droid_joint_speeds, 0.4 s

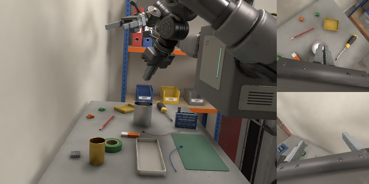R joints 98 67 -50 143 -60 -9 -45, 474 -220 368, 74 61 -29, 64 -77 -1, 110. L joints 121 -2 -86 136 -69 -10 2, 342 -74 189, 33 -43 -84, -79 -61 0, 5. Torso joints 661. Camera 408 795 325, -4 -97 -22, -100 3 6

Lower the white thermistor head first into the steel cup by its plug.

[0.00, 0.00, 0.00, 0.00, 0.00, 0.00, 0.00, 0.00, -0.21, -0.12, -0.20, 0.04, -0.04, -0.32, 0.05, 0.95, 0.000]
